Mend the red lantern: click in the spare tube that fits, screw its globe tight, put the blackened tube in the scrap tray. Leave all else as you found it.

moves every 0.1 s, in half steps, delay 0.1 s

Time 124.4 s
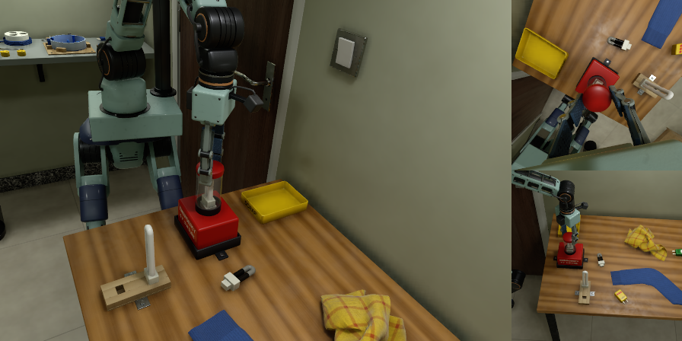C533 R489604410500600500478500402057e443508479

hold
hold
R498500499500504500520
hold
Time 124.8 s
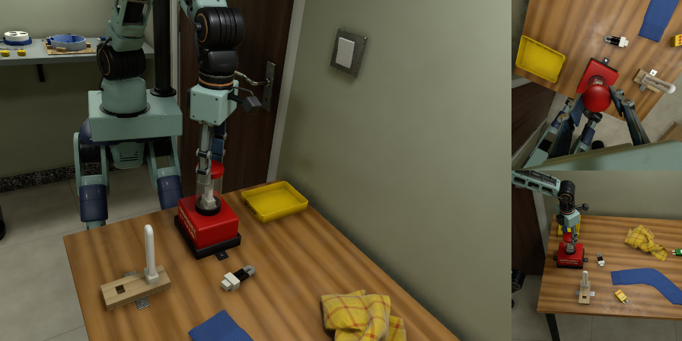C533 R489604410500600500472500404056e443508479

hold
hold
R500494500500498500500
R500472500500490500500
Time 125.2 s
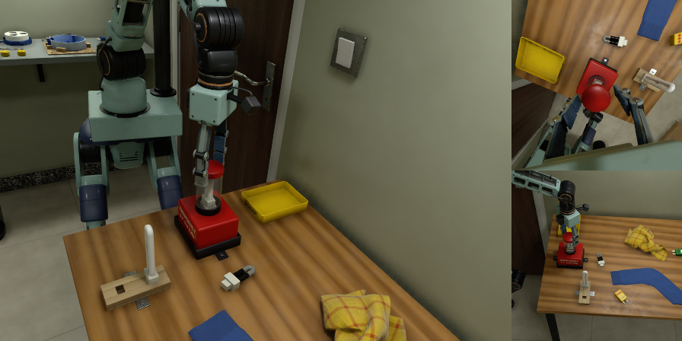C533 R489604409500600500470500405077e443508479

R504448493500480500500
R513442469500464500500
R527450441500452500500
R539472418501444498500e526552424
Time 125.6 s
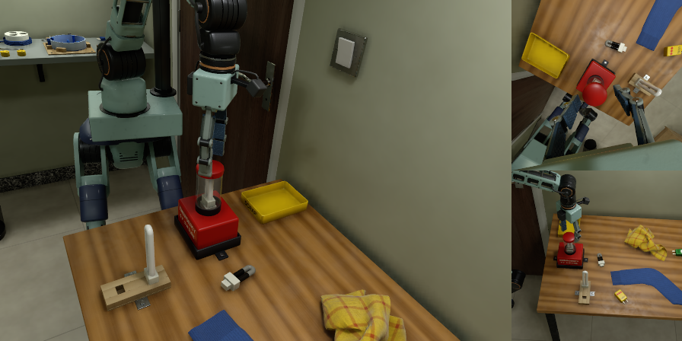C533 R490595407500600500485500401077e442508478

R544494406501440498500
R543524405500436500500
R540550413500434500500
R533574431500438500500
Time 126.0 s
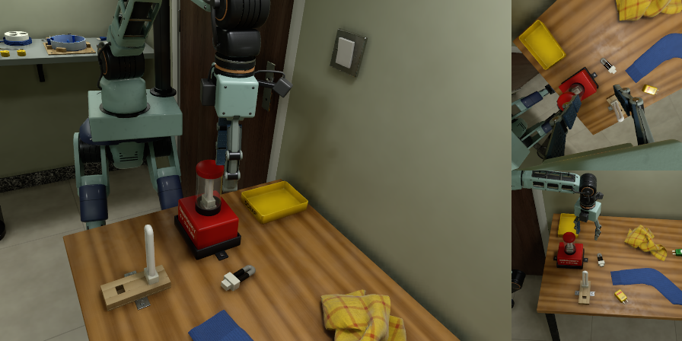C533 R499593388500600500529500404077e449523460

R524592444498442499500
R518600460498454499500
R514600472498468499500
R507598485498482499500
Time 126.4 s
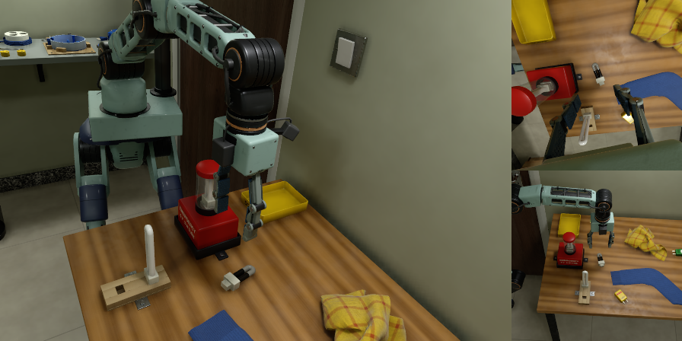C533 R504611376500600501566501424077e455542448

R501584496
R500560500
R500542500500500500500
R500520500
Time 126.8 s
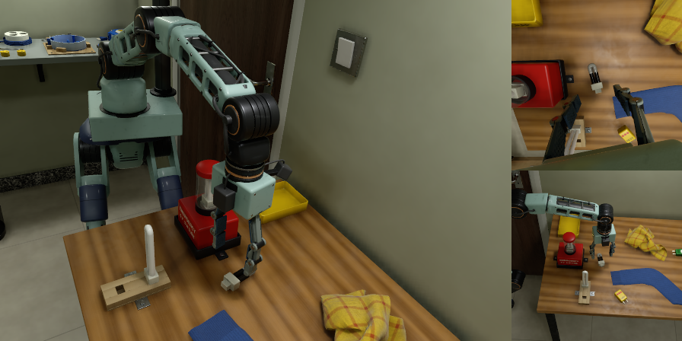C533 R505629374500600500571500430077e456547445

hold
hold
hold
hold
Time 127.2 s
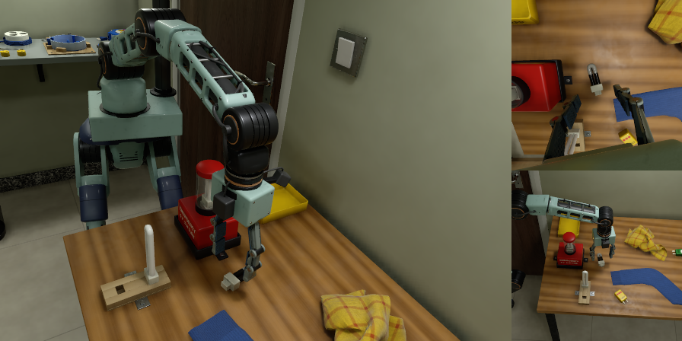C533 R505631374500600500572500430077e456547445

R500518500498500499469
R500540500
R501552498
R501552498
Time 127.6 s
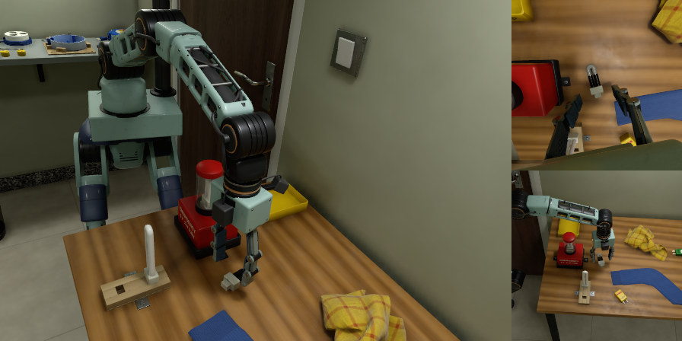C533 R505637374500600500572500430064e456548445

R500540500
R498528499
R500514500
R500506500
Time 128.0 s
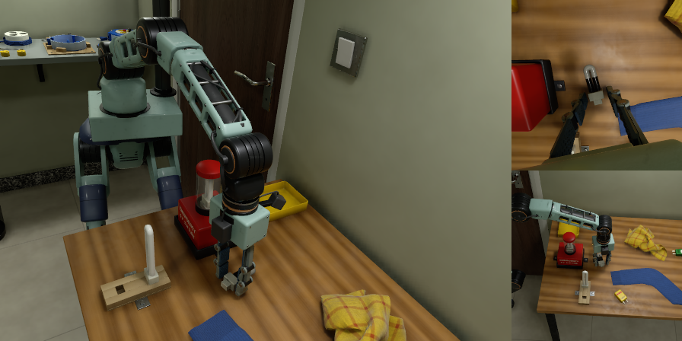C533 R505645373500600500572500430046e457551444

hold
hold
R500500500500500500460
R500500500500500500460
R500500500500500500460
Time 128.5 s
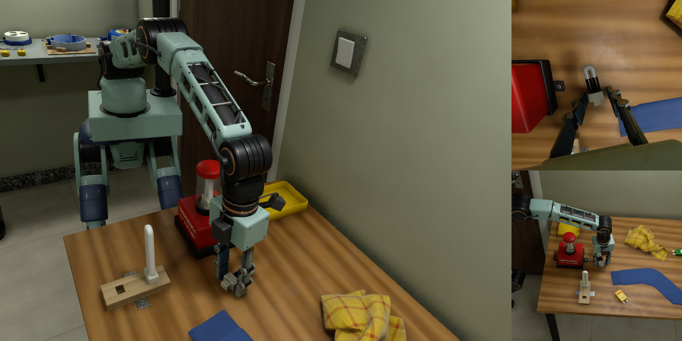C533 R505645373500600500572500430045e457551444

R500500500500500500464
hold
hold
R500494500
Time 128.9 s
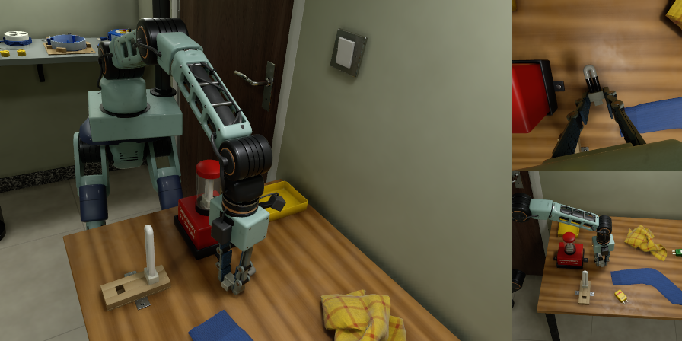C533 R505645373500600500572500430031e457551444

R500472500
R500446500
R500422503
R502410510500502500500
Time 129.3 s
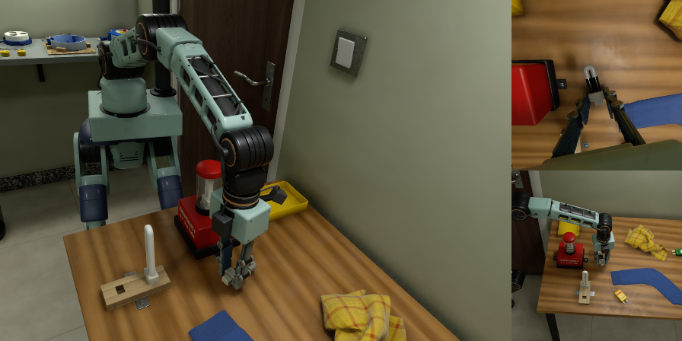C533 R505639373500600500572499430031e457549444

R509414532500508500500
R517426560502516501500
R525450585502522501500
R527470600502526501500
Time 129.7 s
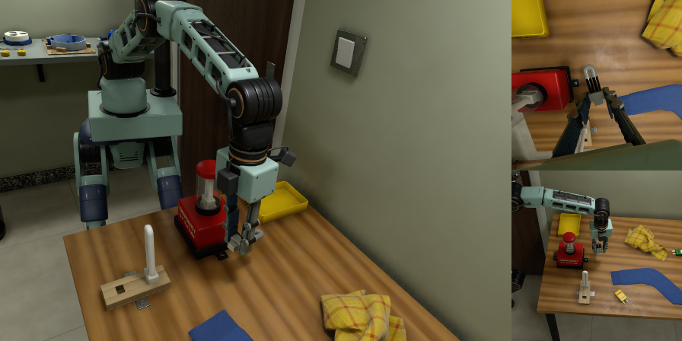C533 R507621380501600499567499426031e456538451

R529484604500528500500
R529490604500528500500
R531496605502528501500e499456557
R529502604502528501500
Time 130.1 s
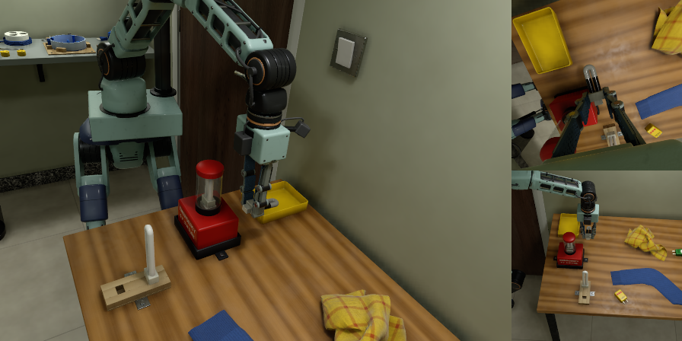C533 R513617403501600499550499414031e456523466

R529508604503528500500
R529514604501528498500
R529524601500526500500
R525536593502524501500
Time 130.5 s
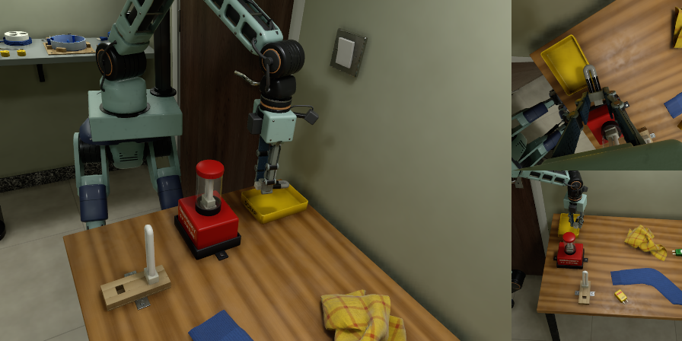C533 R520618425501600499531499405031e457516478

R519554569502518501500
R511564539500510500500
R504558517501504498500
R502542507501502498500
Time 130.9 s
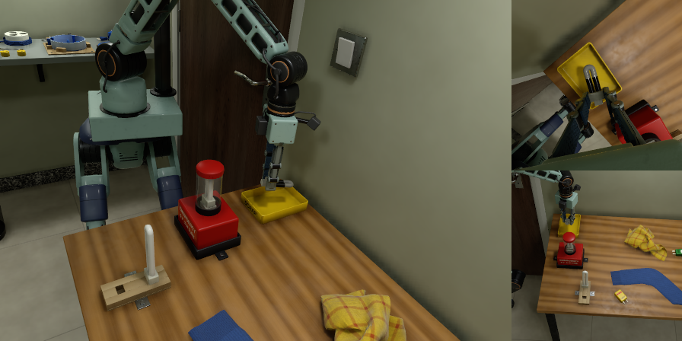C533 R524629441500600499518499402031e461516484

R500520500
R500506500
hold
hold
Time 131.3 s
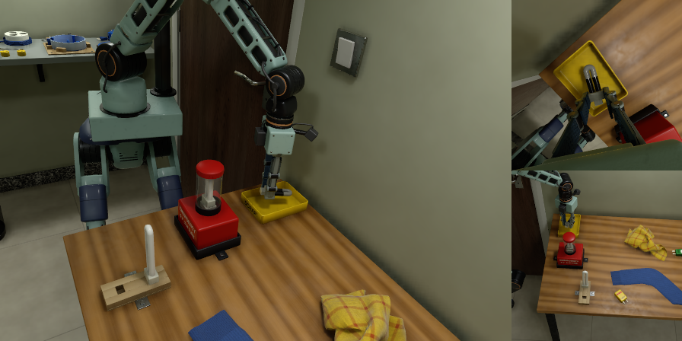C533 R524635441500600500517500401031e463518483

hold
R500512503
R500526506
R500532506
R500528503
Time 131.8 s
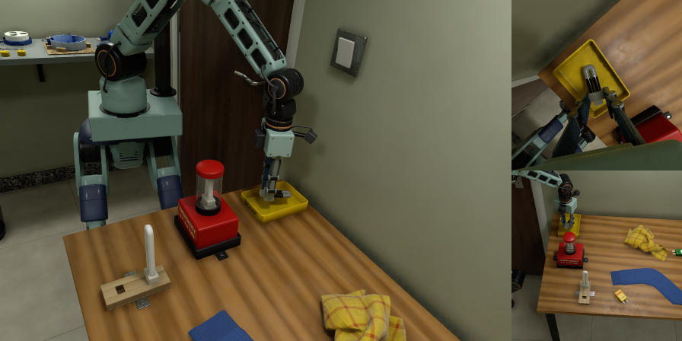C533 R524638442500600500517500401031e464518483

R500524500
R500518500
R499510502
hold
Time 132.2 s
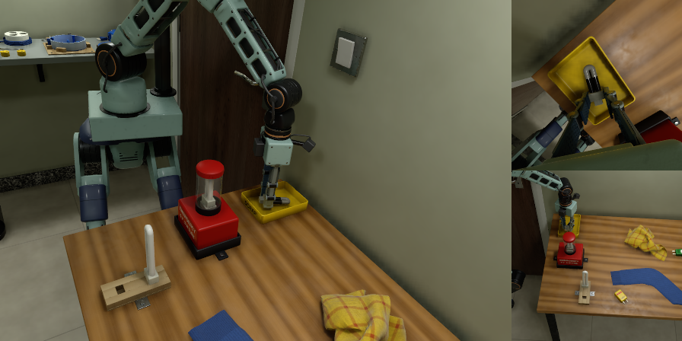C533 R524643442500600500517500401031e466521482

R500500500
hold
R498500499502500501514
hold
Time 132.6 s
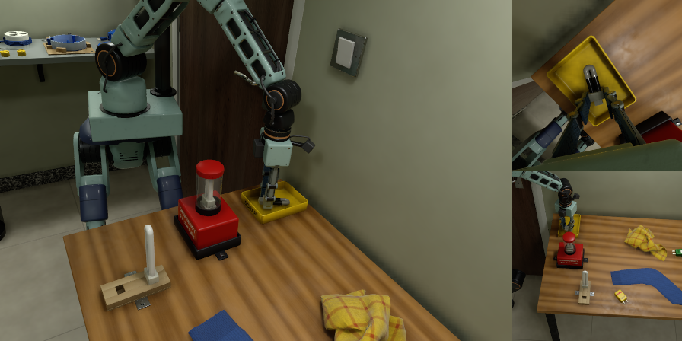C533 R524644443500600500517500401031e466521482

hold
R502500501
R502496501
R500472500
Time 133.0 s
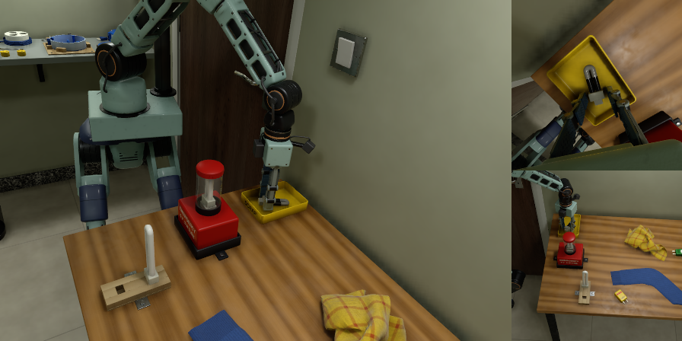C533 R524644443500600500517500401045e466521481

R500442500
R500414500
R501400498
R500398497
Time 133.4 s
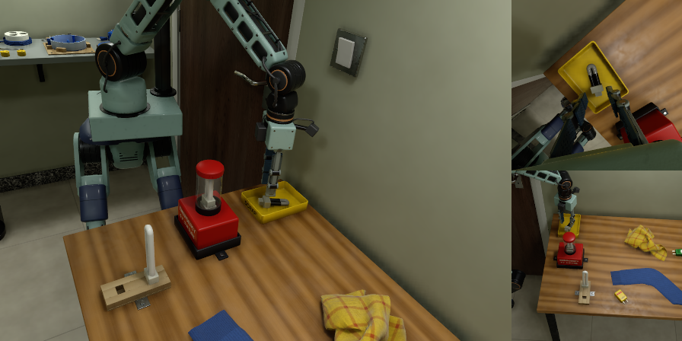C533 R524629443500600500517500401045e462516484

R498410499
R500432500
R500452500
R500478500
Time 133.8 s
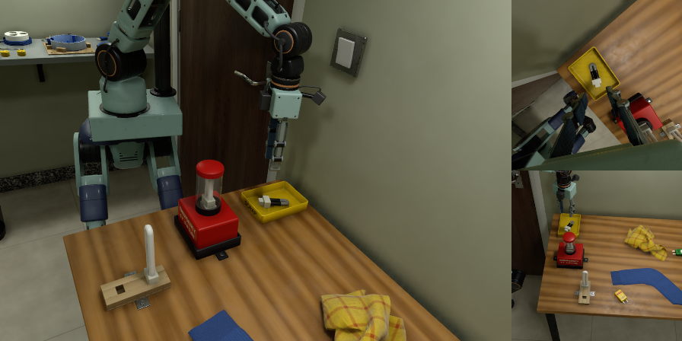C533 R524612442500600500517500401045e456511488

hold
hold
hold
hold
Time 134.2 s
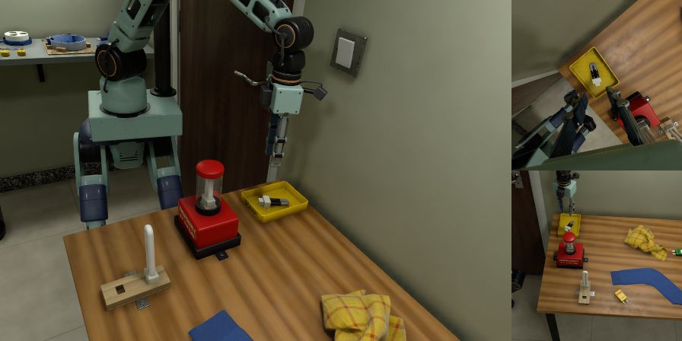C533 R524610442500600500517500401045e455511488

hold
hold
hold
hold
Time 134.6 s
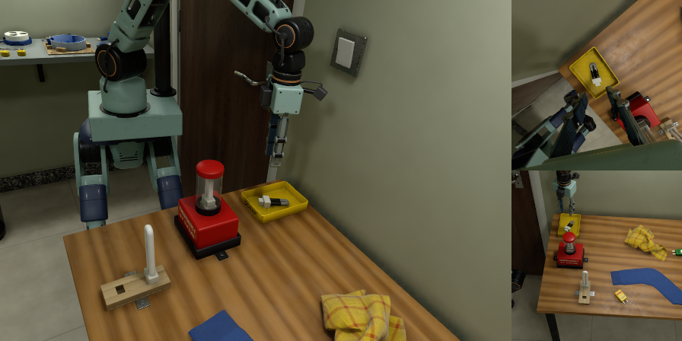C533 R524610442500600500517500401045e455511488

hold
hold
hold
hold
